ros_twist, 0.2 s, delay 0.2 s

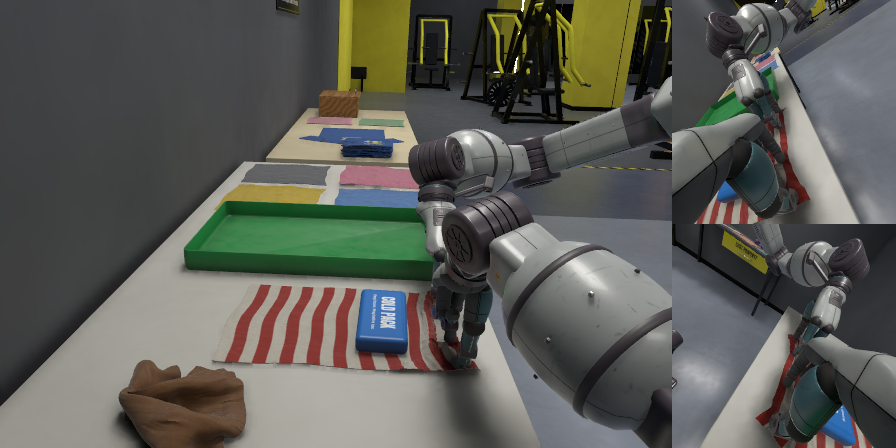R 567 -86 23, 0 2 -100, 3 100 2, 29, tips 21 24 153, 22 92 154, 9 55 93. L 565 74 25, 1 -1 -100, -17 98 -1, 29, tips 21 -24 153, 22 -92 154, 9 -54 93. Base. Camera 701 849 465, 6 -95 -32, -100 -7 2

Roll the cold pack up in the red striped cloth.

right_twist: {linear: {x: 0.000, y: 0.000, z: -0.012}, angular: {x: 0.00, y: 0.00, z: 0.00}}
right_gripper: {position: 0.030}
right_thumb: {thumb_x: 0.000, thumb_y: 0.000, thumb_z: 0.000}
right_index: {index_x: 0.000, index_y: 0.000, index_z: 0.000}
right_middle: {middle_x: 0.000, middle_y: 0.000, middle_z: 0.000}
left_twist: {linear: {x: -0.001, y: 0.000, z: -0.019}, angular: {x: 0.00, y: 0.00, z: 0.00}}
left_gripper: {position: 0.029}
left_thumb: {thumb_x: 0.000, thumb_y: 0.000, thumb_z: 0.000}
left_index: {index_x: 0.000, index_y: 0.000, index_z: 0.000}
left_middle: {middle_x: 0.000, middle_y: 0.000, middle_z: 0.000}
cmd_vel: {linear: {x: 0.000, y: 0.000}, angular: {z: 0.00}}
